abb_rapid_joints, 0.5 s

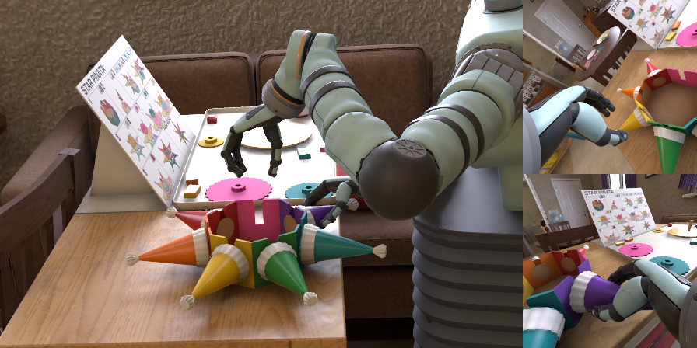R joints 11 2 -63 119 -17 -100 147, 355 72 45, 52 60 -60, 76 -65 0, 40, tips 13 12 104, 17 67 105, 4 63 105. L joints 33 85 -5 141 103 -102 90, 395 279 223, 0 0 -100, -100 5 0, 36, tips 13 -15 105, 18 -64 105, 3 -64 105. Torso joints 235. Base. Camera 39 1453 716, 26 -89 -38, -96 -26 -7
T_ROB_R: MoveAbsJ [11.3,1.6,-62.7,119.1,-16.8,-99.6,147.3], vmax, fine, tool0;
T_ROB_R: g_MoveTo 40.4;
T_ROB_R: Set_thumb [13.0,12.0,104.4];
T_ROB_R: Set_index [17.0,66.5,105.4];
T_ROB_R: Set_middle [3.9,63.4,104.9];
T_ROB_L: MoveAbsJ [32.8,85.0,-4.7,140.9,102.8,-102.2,89.6], vmax, fine, tool0;
T_ROB_L: g_MoveTo 36.4;
T_ROB_L: Set_thumb [12.8,-14.8,104.6];
T_ROB_L: Set_index [18.1,-63.9,105.0];
T_ROB_L: Set_middle [3.3,-63.8,105.2];
Set_torso [235.3];
Set_base [0.0,0.0,0.0];

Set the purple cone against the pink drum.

T_ROB_R: MoveAbsJ [10.7,1.9,-62.9,119.9,-16.9,-100.0,147.0], vmax, fine, tool0;
T_ROB_R: g_MoveTo 47.5;
T_ROB_R: Set_thumb [12.8,7.7,104.6];
T_ROB_R: Set_index [17.2,69.5,105.5];
T_ROB_R: Set_middle [3.7,66.2,105.1];
T_ROB_L: Set_thumb [12.6,-14.2,104.6];
T_ROB_L: Set_middle [3.6,-63.3,105.1];
